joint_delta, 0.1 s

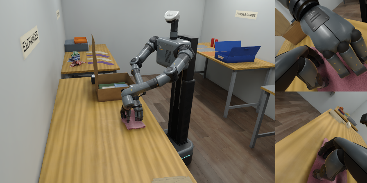R joints 60 1 -79 61 63 -38 -4, 511 237 21, 1 1 -100, 25 97 1, 44, tips 16 15 124, 26 75 125, 6 75 124, -15 74 121. L joints 59 42 -72 53 122 -69 -96, 598 210 21, 0 0 -100, 23 97 0, 43, tips 16 -16 123, 26 -75 124, 6 -76 124, -15 -74 121. Torso joints 718. Base. Camera 1207 1431 860, -45 -79 -41, -87 49 1

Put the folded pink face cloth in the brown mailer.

R499495500489508503490482t500505500i500495500m500496501r500495500 L499492500485499496494482t500497500i500504500m500504500r500506500 B500500500
